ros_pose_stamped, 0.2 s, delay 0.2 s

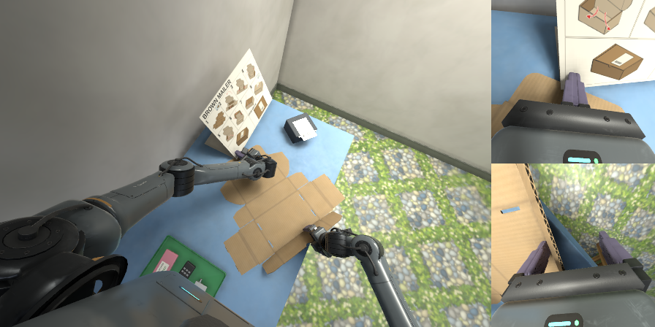R 345 -233 812, 3 6 -100, -46 -88 -6, 94. L 523 246 834, 19 80 -56, 97 -23 1, 0. Base. Camera 210 27 1673, 32 18 -93, 49 -87 0
right_pose: {position: {x: 0.3449, y: -0.2330, z: 0.8116}, orientation: {x: -0.970, y: 0.240, z: -0.009, w: 0.031}}
right_gripper: {position: 0.0940}
left_pose: {position: {x: 0.5227, y: 0.2457, z: 0.8345}, orientation: {x: -0.691, y: -0.551, z: -0.369, w: 0.287}}
left_gripper: {position: 0.0000}
base: {forward: 0.0000, left: 0.0000, turn_left: 0.000}

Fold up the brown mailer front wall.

right_pose: {position: {x: 0.3348, y: -0.2486, z: 0.7998}, orientation: {x: -0.969, y: 0.247, z: 0.001, w: -0.007}}
left_pose: {position: {x: 0.5202, y: 0.2634, z: 0.8273}, orientation: {x: -0.689, y: -0.553, z: -0.367, w: 0.291}}
left_gripper: {position: 0.0002}
